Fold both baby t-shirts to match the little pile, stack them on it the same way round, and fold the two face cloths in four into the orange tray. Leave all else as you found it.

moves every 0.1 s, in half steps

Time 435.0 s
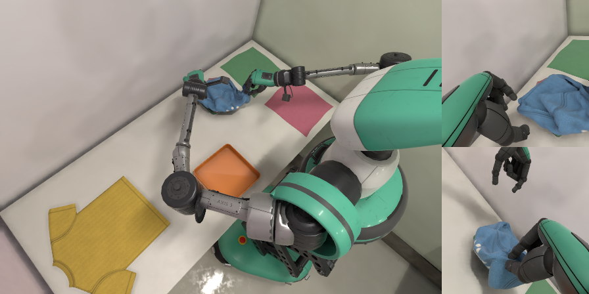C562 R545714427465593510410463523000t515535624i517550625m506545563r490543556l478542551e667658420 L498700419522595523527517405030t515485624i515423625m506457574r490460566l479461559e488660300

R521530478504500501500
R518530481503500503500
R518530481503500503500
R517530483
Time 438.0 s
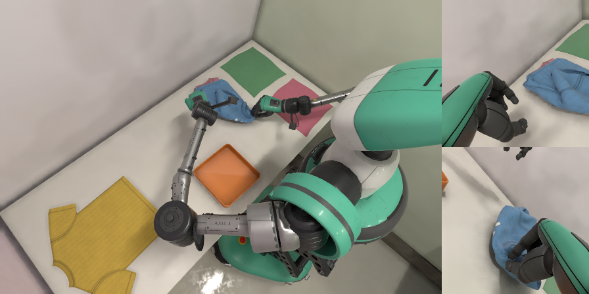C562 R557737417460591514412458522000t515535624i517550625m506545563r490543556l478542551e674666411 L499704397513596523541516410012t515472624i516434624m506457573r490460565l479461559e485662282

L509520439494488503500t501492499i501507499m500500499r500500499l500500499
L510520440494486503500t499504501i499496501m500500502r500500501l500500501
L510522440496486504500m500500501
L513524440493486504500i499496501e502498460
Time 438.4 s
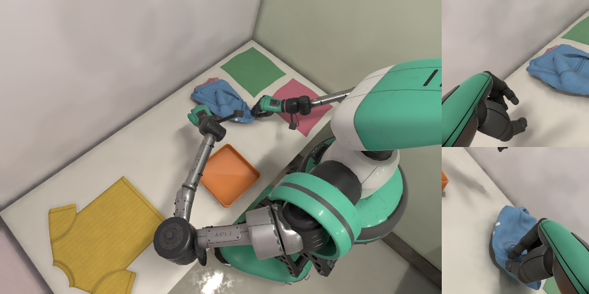C562 R557737417460591514412458522000t515535624i517550625m506545563r490543556l478542551e674666411 L501709385509597522549515414015t515474624i515432625m507457574r490460566l479461560e486663272

L514524439493486504500t500502500e502496463
L517526436492484503500
L521530432490484502500
L523530436489484503500
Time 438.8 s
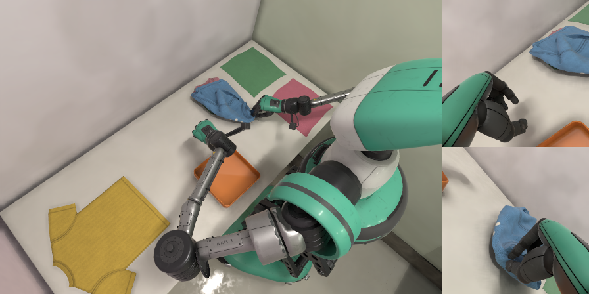C562 R557737417460591514412458522000t515535624i517550625m506545563r490543556l478542551e674667411 L505714372505598517558511420016t515475624i515431625m507457574r490460566l479461560e487663264

L522534443490484504500
L516538457490484504500
L512540470492486503500
L510544484493490502500
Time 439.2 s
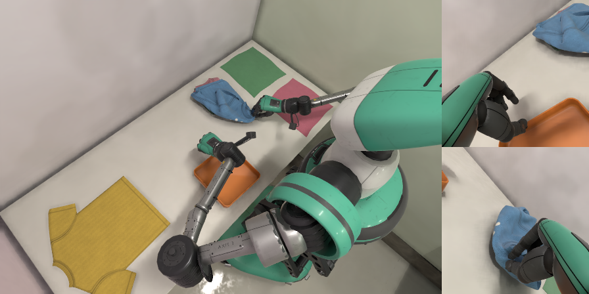C562 R557737416460591515412458522000t515535624i517550625m506545563r490543556l478542551e674666411 L508722363501599511566508426016t515475624i515431625m507457574r490460566l479461560e489666261

L504548493
L501544499
L501534499
L501520499
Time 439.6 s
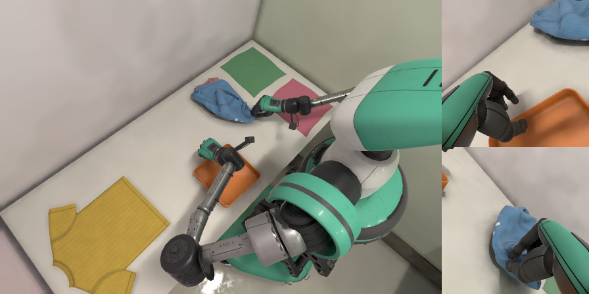C562 R557737416460591515412458522000t515535624i517550625m506545563r490543556l478542551e674667411 L509730363501599510567507426016t515475624i515431625m507457574r490460566l479461560e491670262

hold
hold
hold
L500506500e497496503
L500514500
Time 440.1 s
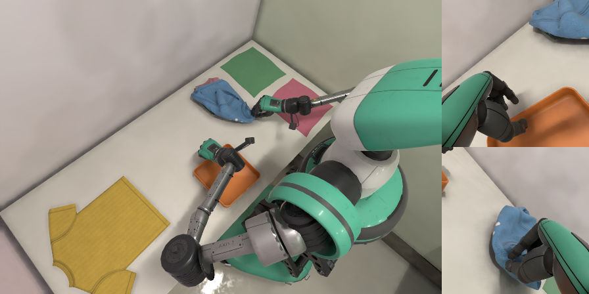C562 R557737416460591515412458522000t515535624i517550625m506545563r490543556l478542551e674666411 L509731363501599510567507426016t515475624i515431625m507457574r490460566l479461560e491670262

L500518500
L500518500
L501516501
L501516501
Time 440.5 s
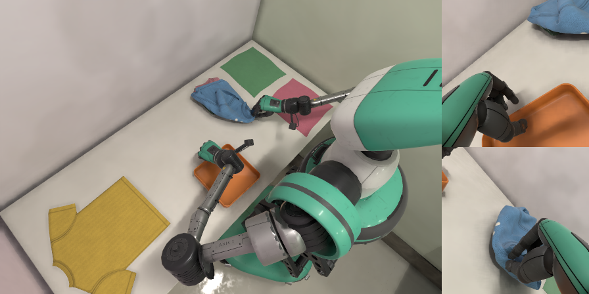C562 R557737416460591515412458522000t515535624i517550625m506545563r490543556l478542551e674667411 L509735363501599510567507426016t515475624i515431625m507457574r490460566l479461560e491671263

L501518501
L500516500
L501510499
hold
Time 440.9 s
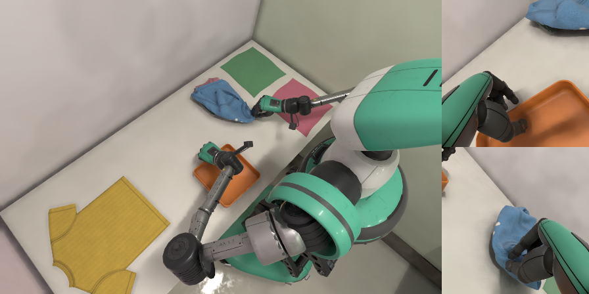C562 R557737416460591515412458522000t515535624i517550625m506545563r490543556l478542551e674667411 L509738363501599510567507426016t515475624i515431625m507457574r490460566l479461560e492673263

hold
hold
Lt500495500i500505500
hold
Lt500495500i500506500
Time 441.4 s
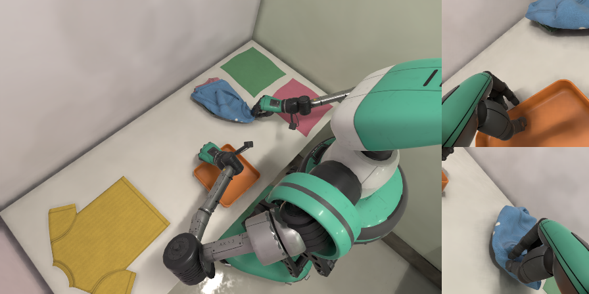C562 R557737416460591515412458522000t515535624i517550625m506545563r490543556l478542551e674667411 L509738363501599510567507426010t515471624i515435626m507457574r490460566l479461560e492673263

Lt500496500i501506500
Lt500496500i501506500
Lt500496500i501506500
Lt500496500i500500499
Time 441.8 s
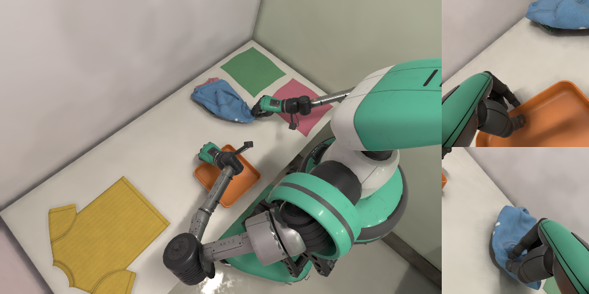C562 R557737416460591515412458522000t515535624i517550625m506545563r490543556l478542551e674667411 L509738363501599510567507426002t515466624i516441626m507457574r490460566l479461560e492673263

Lt500496500i500499500
Lt500496500
Lt500496500
Lt500496500
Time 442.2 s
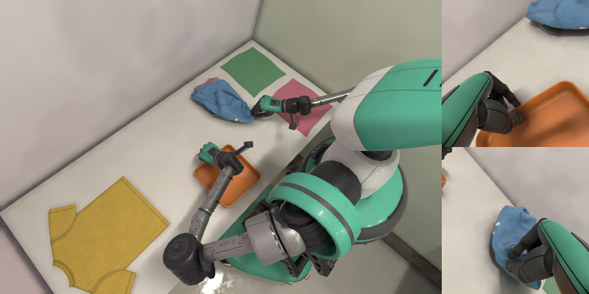C562 R557737416460591515412458522000t515535624i517550625m506545563r490543556l478542551e674667411 L509738363501599510567507426000t515462624i516439626m507457574r490460566l479461560e492673263

Lt500496500
Lt500496500
Lt500494498i501509498m500500499r500500499l500500499
Lt500498500i500503500m499500500r500501500l501500500
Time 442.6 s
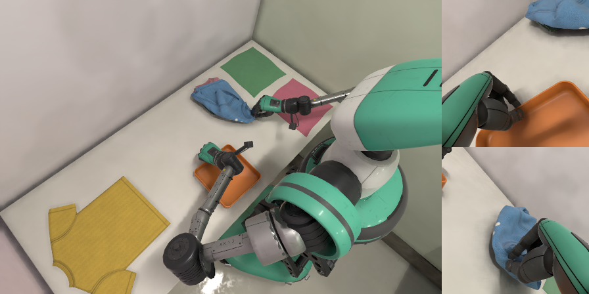C562 R557737416460591515412458522000t515535624i517550625m506545563r490543556l478542551e674667411 L509738363501599510567507426000t515457624i516442625m507457574r490460566l478461559e492673263

Lt499500500i500505500
Lt501490497i501509497m500500499r500500499l500500499
Lt502478490i503520491m500500497r500500497l500500497
Lt504469484i506527485
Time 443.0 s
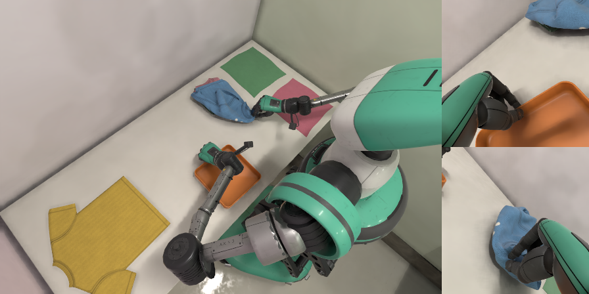C562 R557737416460591515412458522000t515535624i517550625m506545563r490543556l478542551e674667411 L509738363501599510567507426000t515456624i516444625m506457572r490460564l479461558e492673263

Lm500500497r500500497l501500497
Li506527486m500500497r500500497
Lm500500497r500500497l501499498
Lm500500497r500500497l500500498
hold
Lm500500497r500499497l500500498
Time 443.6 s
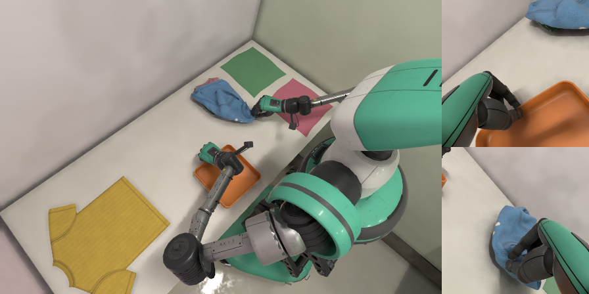C562 R557737416460591515412458522000t515535624i517550625m506545563r490543556l478542551e674667411 L509738363501599510567507426000t515456624i516444625m506456568r491460559l479460554e492673263

hold
hold
L490498504m500500497r499499499l500499498
L480498512
L471498519
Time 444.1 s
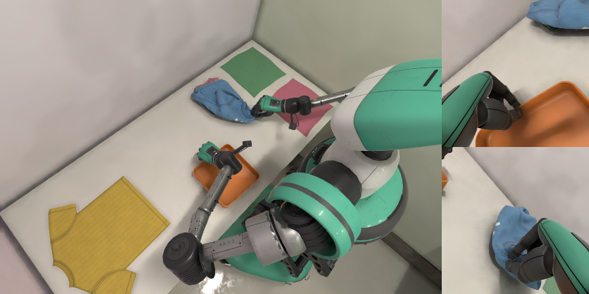C562 R557737416460591515412458522000t515535624i517550625m506545563r490543556l478542551e674666411 L507738364501600510567507426000t515456624i516444625m506456564r490459557l479459552e492672263

L464498523m500499498r500499499l500499499
L457498525
L452498526
L448498525499498501500r500499499e492490517
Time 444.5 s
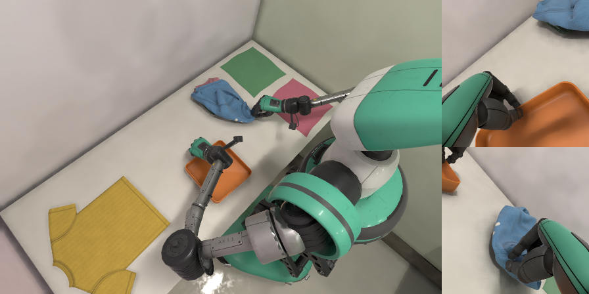C562 R557737416460591515412458522000t515535624i517550625m506545563r490543556l478542551e674666411 L499738369501600510567507426000t515456624i516444625m506455563r490458556l478458551e491672266

L447498524e492488517
L448498522
L448498519
L447498515
